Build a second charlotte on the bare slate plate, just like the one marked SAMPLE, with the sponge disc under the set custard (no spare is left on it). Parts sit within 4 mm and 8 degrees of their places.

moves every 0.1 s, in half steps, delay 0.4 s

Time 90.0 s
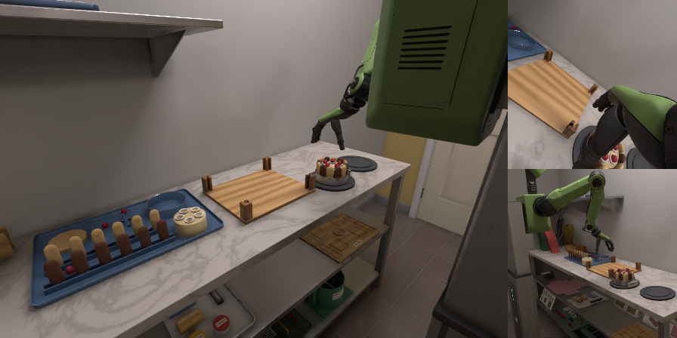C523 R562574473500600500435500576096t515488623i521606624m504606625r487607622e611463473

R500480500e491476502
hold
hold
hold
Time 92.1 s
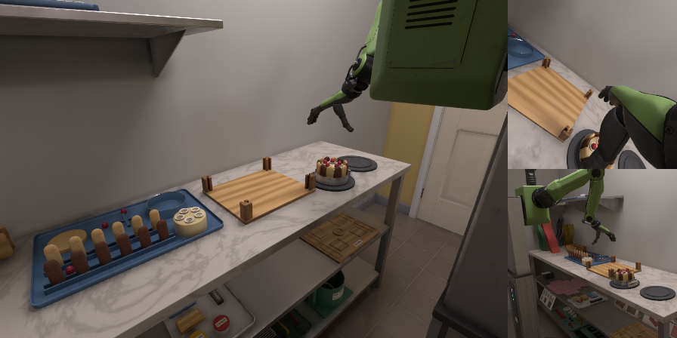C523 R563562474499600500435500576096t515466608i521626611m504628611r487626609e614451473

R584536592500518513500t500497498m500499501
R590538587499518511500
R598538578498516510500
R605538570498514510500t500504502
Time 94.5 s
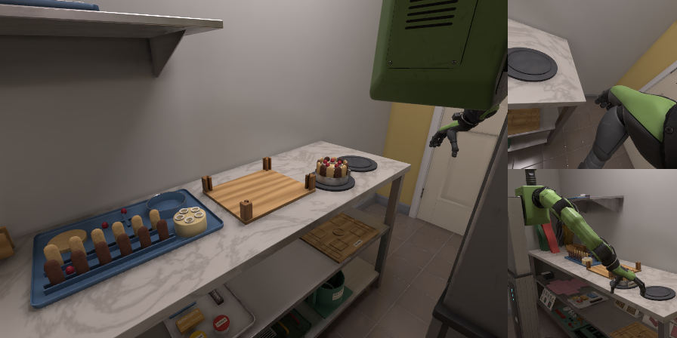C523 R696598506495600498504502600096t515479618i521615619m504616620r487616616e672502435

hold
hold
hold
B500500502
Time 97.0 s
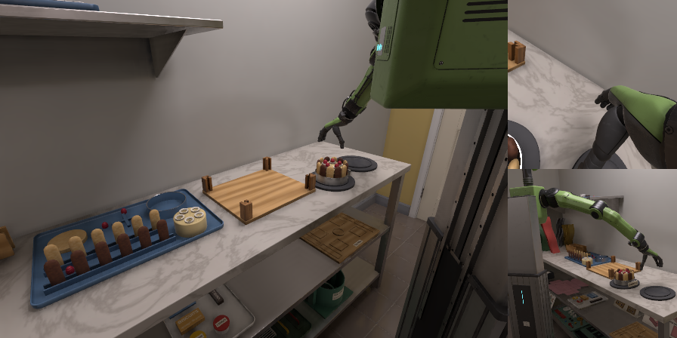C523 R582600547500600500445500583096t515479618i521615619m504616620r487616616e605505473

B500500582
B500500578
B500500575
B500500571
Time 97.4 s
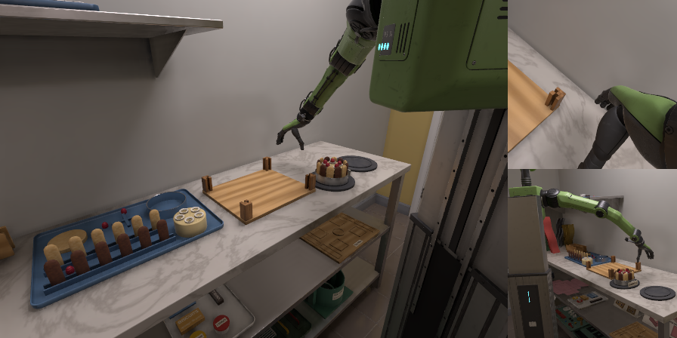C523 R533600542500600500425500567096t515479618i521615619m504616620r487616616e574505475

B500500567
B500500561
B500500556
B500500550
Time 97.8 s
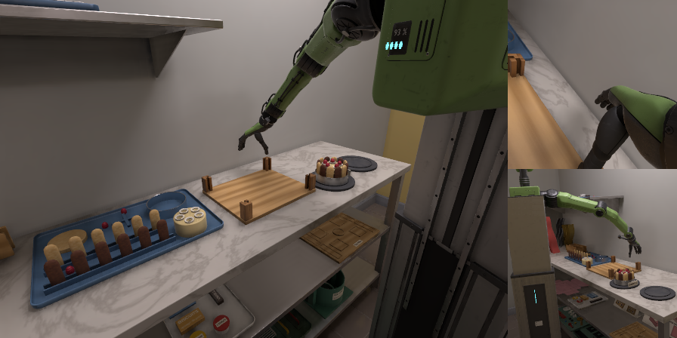C523 R491600526500600500412500548096t515479618i521615619m504616620r487616616e546505470

R503500500 B500500545
B500500538
B500500531
R501498502 B500500524
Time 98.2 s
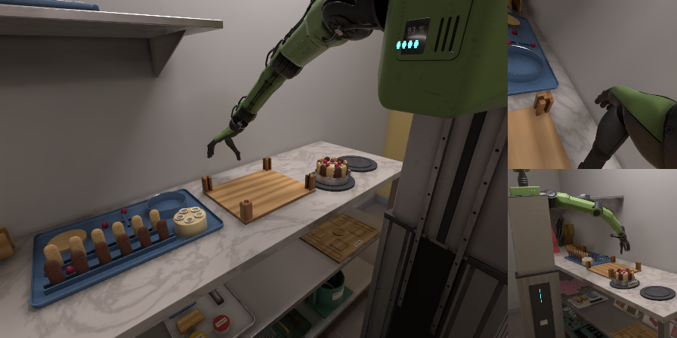C523 R461600507500600500405500531096t515479618i521615619m504616620r487616616e524505462

B500500517
R502500503 B500500510
B502500504
B508500501
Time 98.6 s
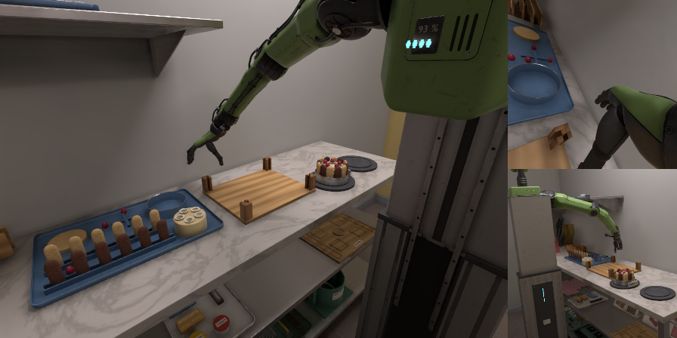C523 R446600494500600500402500521096t515479618i521615619m504616620r487616616e512505455

B517500502
B528500504
B538500506
B546500507
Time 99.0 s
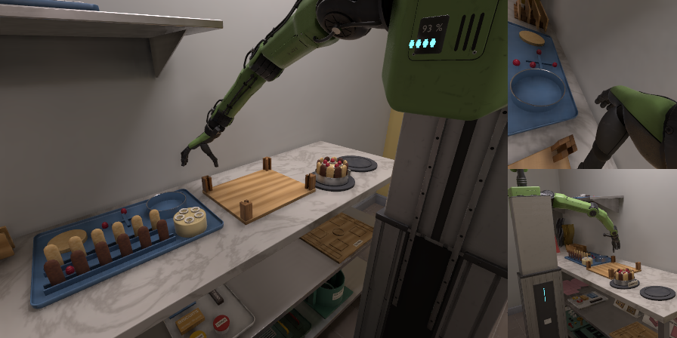C523 R442600490500600500402500518096t515479618i521615619m504616620r487616616e509505452

B554500509
B560501510
B565501511
B567501510
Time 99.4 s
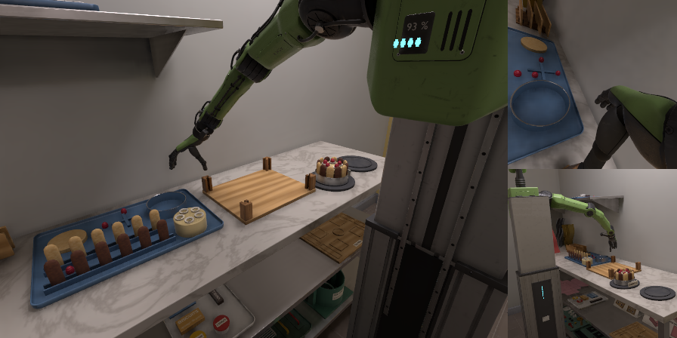C523 R430600481500600500401500517096t515479618i521615619m504616620r487616616e499505445

R500498497 B569501510
R502498499 B569501511
B567501510
B563501509
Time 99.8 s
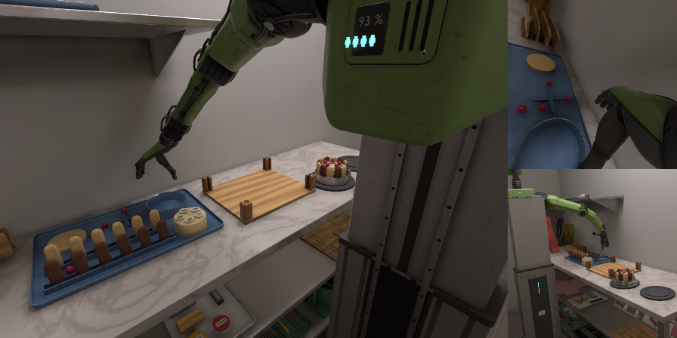C523 R405600460500600500401500514096t515479618i521615619m504616620r487616616e476505427

B558500508
B551500507
B543500507
B534500507
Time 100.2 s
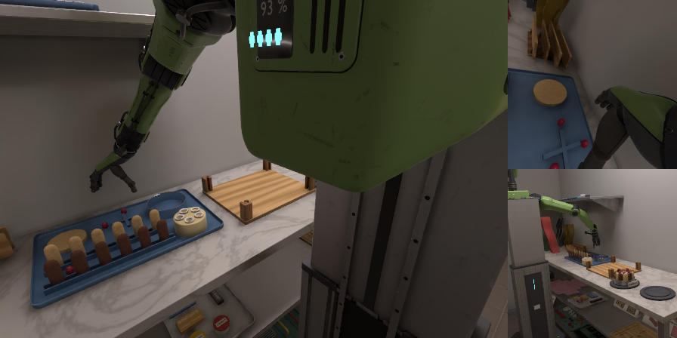C523 R378600437500600500401500511096t515479618i521615619m504616620r487616616e450505406

B525500504
B514500503
hold
hold
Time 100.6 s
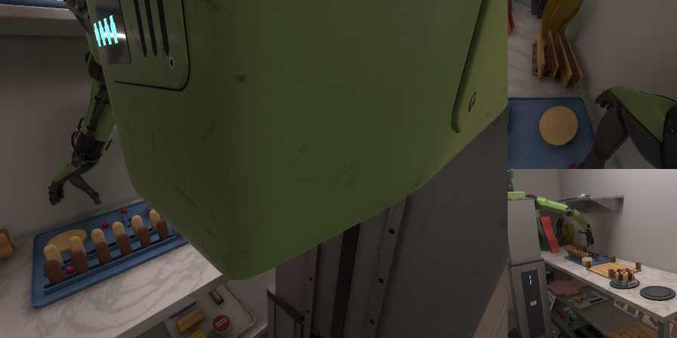C523 R360600420500600500400500509096t515479618i521615619m504616620r487616616e432505390

hold
hold
hold
R495502491
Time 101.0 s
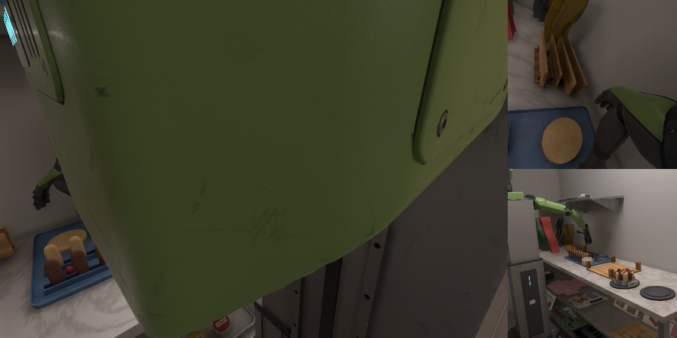C523 R355600415500600500400500508096t515479618i521615619m504616620r487616616e425505384

R496504485500500500500
R495506478
R494506474
R493506475
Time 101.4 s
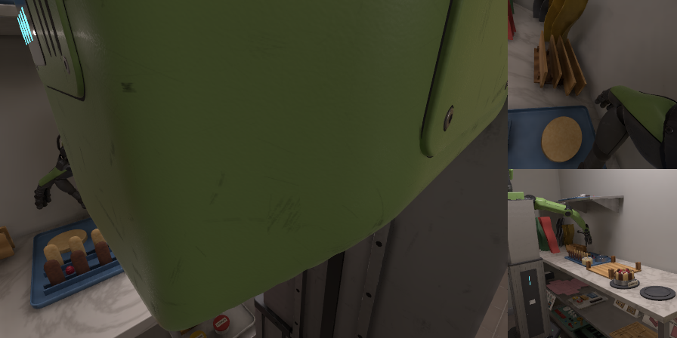C523 R355600415500600500400500508096t515479618i521615619m504616620r487616616e426505384

R495504484
hold
hold
hold
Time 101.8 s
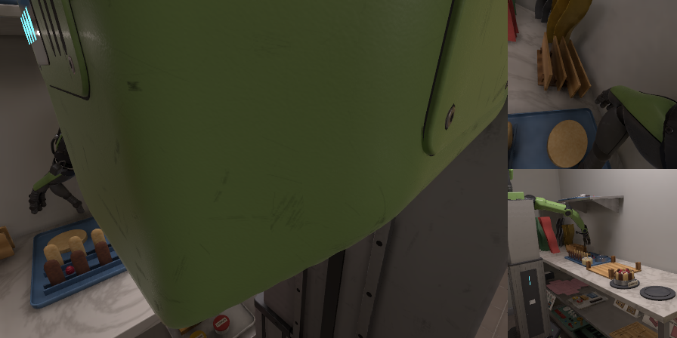C523 R354601411500600500400500508096t515479618i521615619m504616620r487616616e425504384

hold
hold
R500508497e500508500
R502522499e500522500
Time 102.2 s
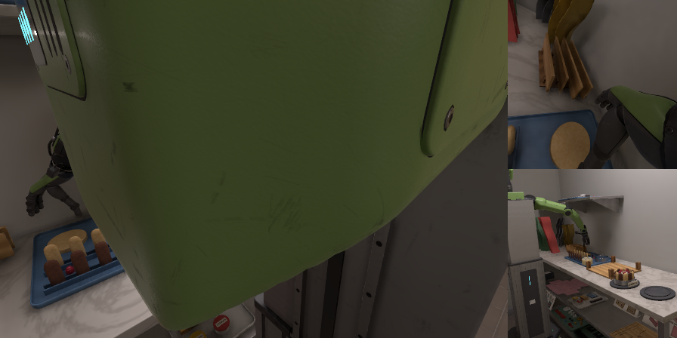C523 R354601409500600500400500508096t515479618i521615619m504616620r487616616e425504384

R500540500e503540500
R498552501e504552499
R498554501e504554499
R498552501e503550500
R498546501e500546500
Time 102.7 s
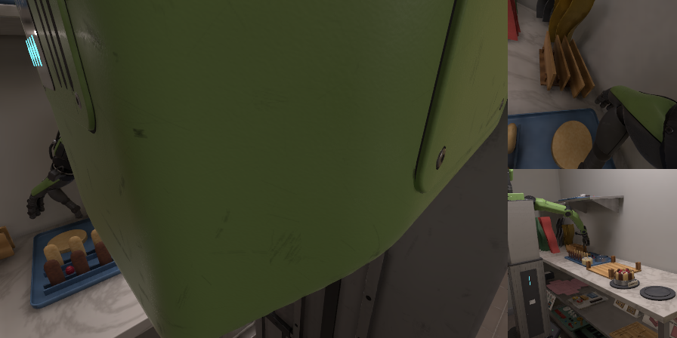C523 R354605409500600500400500508096t515479618i521615619m504616620r487616616e425506384

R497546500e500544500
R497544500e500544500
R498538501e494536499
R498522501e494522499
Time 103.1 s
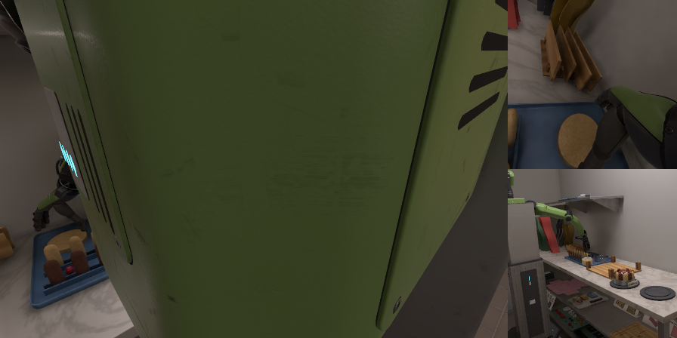C523 R354616409499600500400499508096t515479618i521615619m504616620r487616616e425517384

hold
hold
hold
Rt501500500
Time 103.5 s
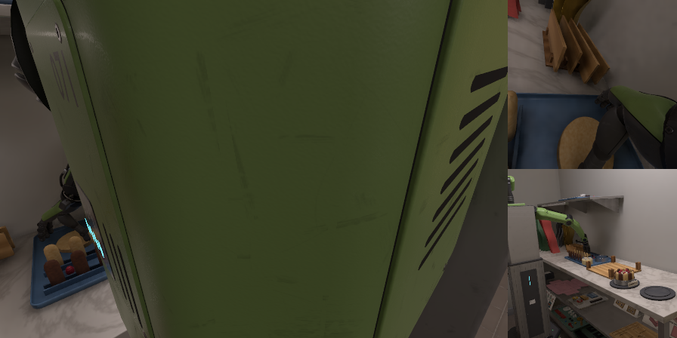C523 R354624409500600500400500508096t515478617i521615619m504616620r487616616e425526384

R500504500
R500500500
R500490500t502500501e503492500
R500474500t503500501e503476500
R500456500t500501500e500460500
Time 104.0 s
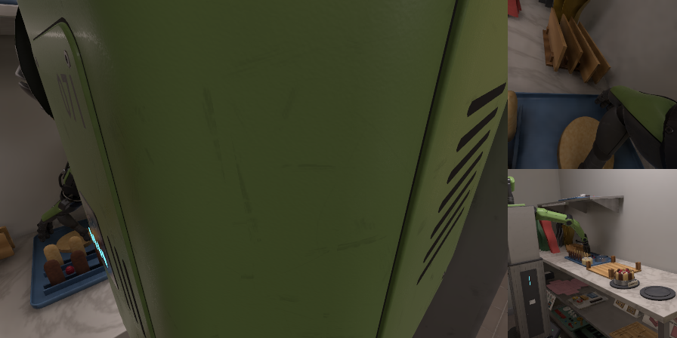C523 R354624409501600500400501508096t515479617i521615619m504616620r487616616e424526384

R502444499t499500500e494448499
R502444499e494446499
R502446499e494448499
R502450499e497452500
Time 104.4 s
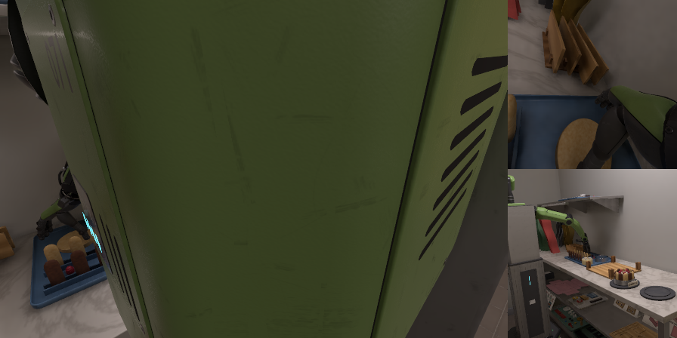C523 R354621409500600500400501508096t517478618i521615619m504616620r487616616e424524384

R503452498e500454500
R503454498e501456502
R503462498e506464501
R504476499e506476501
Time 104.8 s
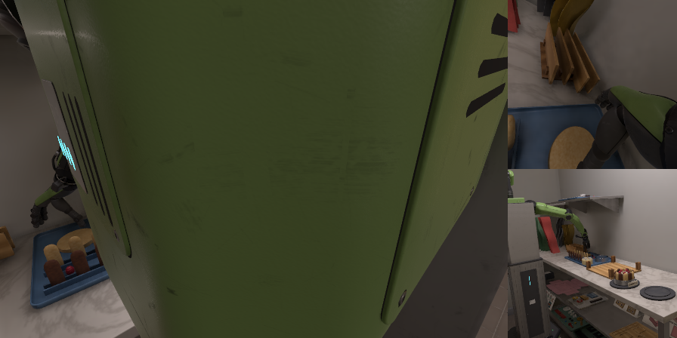C523 R353610409501600499400501508096t516478618i521615619m504616620r487616616e424513384

hold
hold
hold
hold
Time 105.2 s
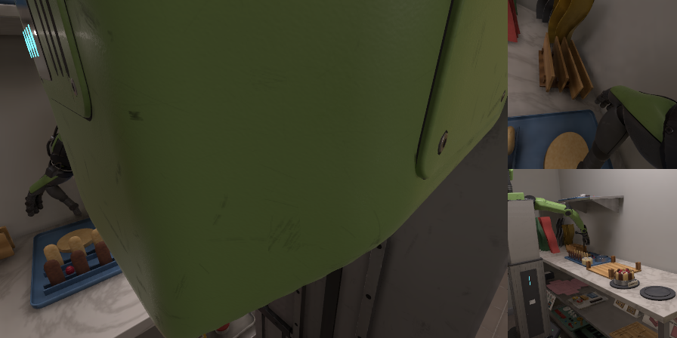C523 R353601409500600500400500508096t515478618i521615619m504616620r487616616e424503384

hold
R503496500500490500500
R510494502500478497500
R517490505500466497500
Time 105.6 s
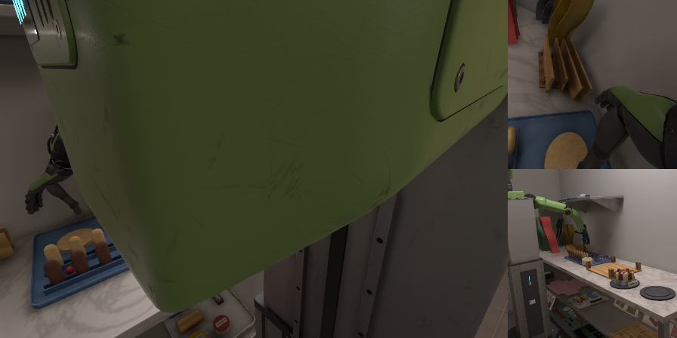C523 R354600409500600500400500508096t515478618i521615619m504616620r487616616e425502384

R522486505499458498500
R524486504498458501500
R522488502500464503500
R518490501498476501500
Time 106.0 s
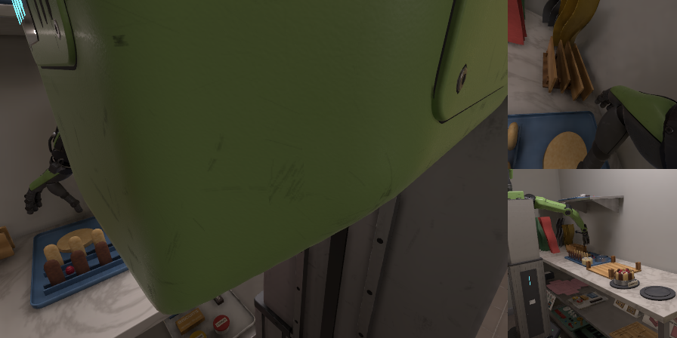C523 R354599409501600500400501500096t515478618i521615619m504616620r487616616e425503384

R513494500500486500500
R504498499500492500500
hold
hold
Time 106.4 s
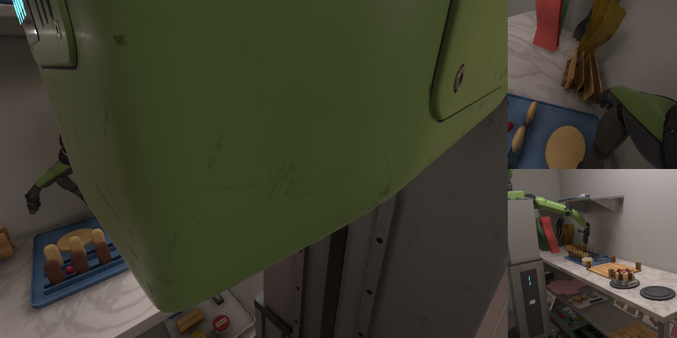C523 R359597411500600500404500471096t515478618i521615619m504616620r487616616e426505384

R500500500
R500508500e500508500
R500520500e500522500
R500536500e500536500
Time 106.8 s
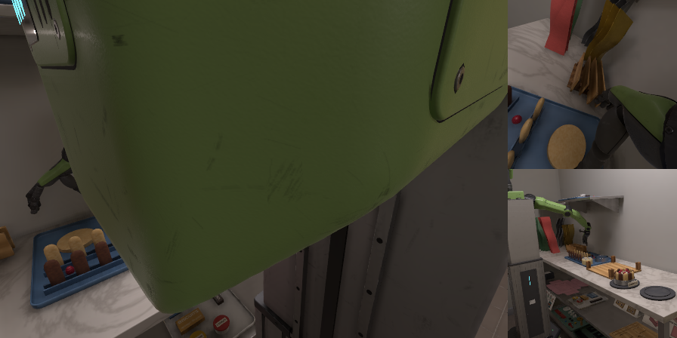C523 R361596410500600500406500465096t515478618i521615619m504616620r487616616e426505384

R498548501e503544500
R500558500e504552499
R500554500e503550500
R498550501e503548500
R497546502e500546500
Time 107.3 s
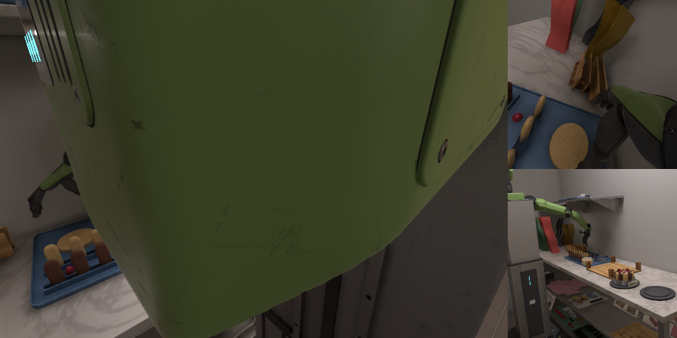C523 R361600410500600500406500465096t515478618i521615619m504616620r487616616e426510384

R498546501e500544500
R498546501e500544500
R498544501e500544500
R498538501e497540500
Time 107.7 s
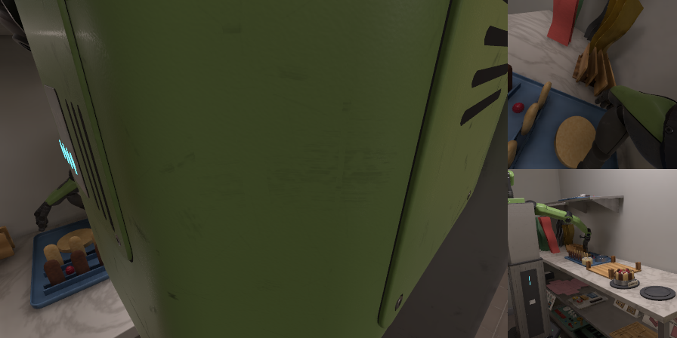C523 R361612410499600500406499465096t515478618i521615619m504616620r487616616e427521384

R498524501e497528500
hold
R500500500
hold
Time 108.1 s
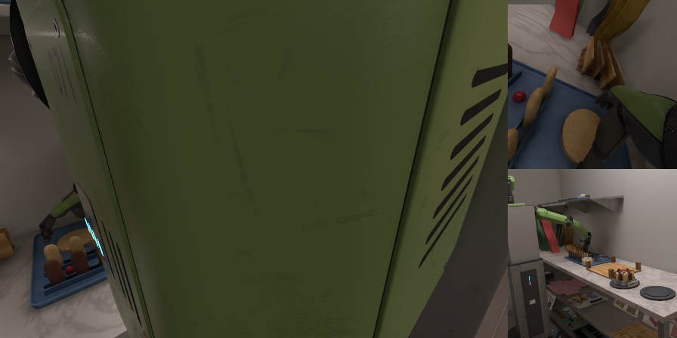C523 R361621410499600500406500465096t515478618i521615619m504616620r487616616e427531384

hold
hold
Rt500506503i500492505m500494504r500495503
Rt500511505i500486506m500487505r500489505
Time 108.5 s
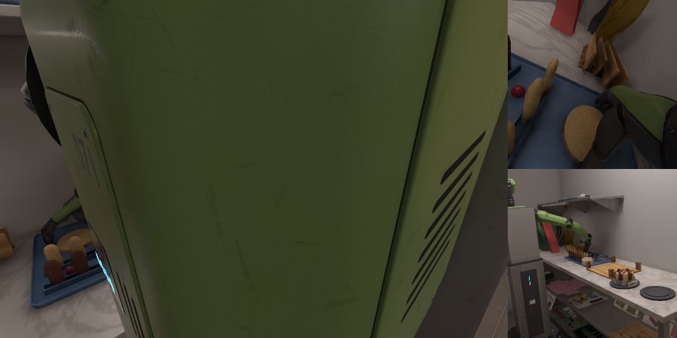C523 R360624411500600500406500465096t515478618i521615619m504616620r487616616e426534384

Rt500512505i500484505m500487504r500489505
Rt500511504i500487503m500488502r500489503
Ri500503499r500492501
Rt500495498m500494501
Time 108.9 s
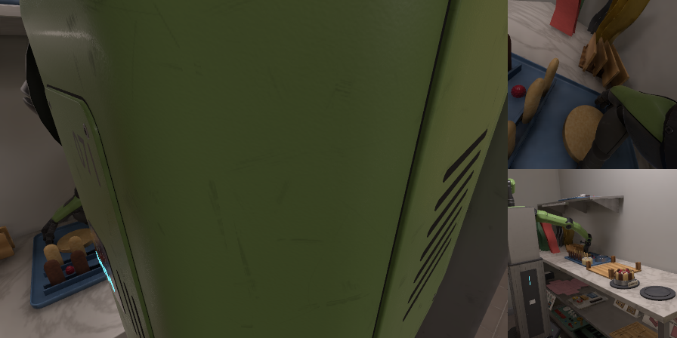C523 R361625411500600500406500465096t515481619i521613621m504613622r487613618e426534384

Rt500499499i500502499m500500501r500496500
Rt500504500i500497501m500499500
Rt500510502i500497501m500499500
hold
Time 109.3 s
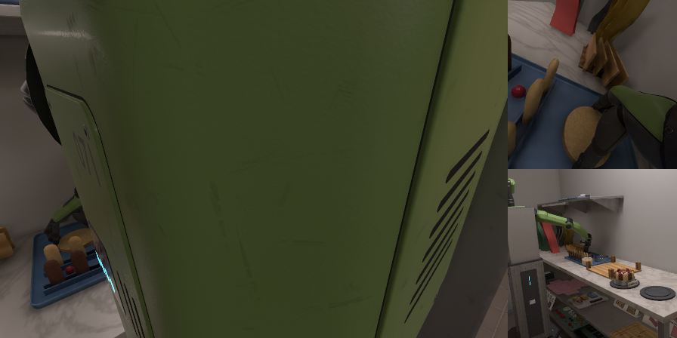C523 R361624411500600500406500465096t515488623i521600626m504599625r488600622e426534384

Ri500496501m500497500r500499500
Ri500494501m500496500
Rt500511504i500488501m500490500r500493500
hold
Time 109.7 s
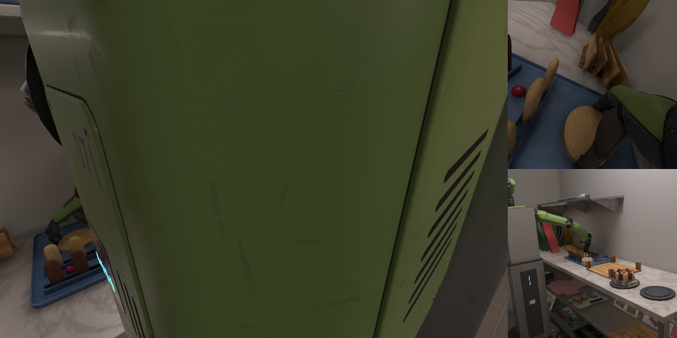C523 R361625411500600500406500465095t515489622i521600626m504599626r488597622e426534384

Rt500513504i500491500
R503500500
R503492500e503492500
R501478502e503476500
R502460499e500464500
